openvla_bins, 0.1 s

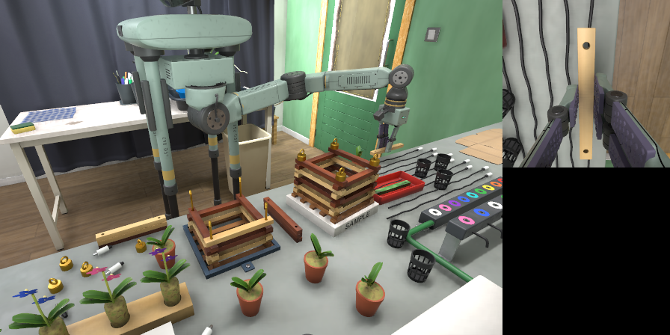R 487 -77 1010, 1 89 46, -46 -40 79, 15. Base. Camera 471, -1 -89 -46

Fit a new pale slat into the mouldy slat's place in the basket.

127 112 120 128 128 128 20 128 128 128
